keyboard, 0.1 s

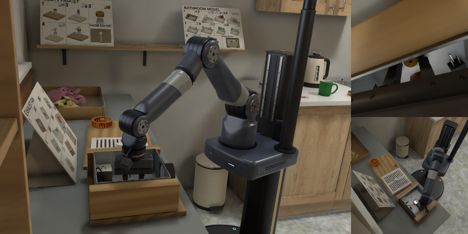R -99 545 915, 0 100 -1, -99 0 -16, 32. Base. Camera 593, 2 31 95, 100 -6 0

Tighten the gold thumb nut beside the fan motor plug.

> d1 f1 q13
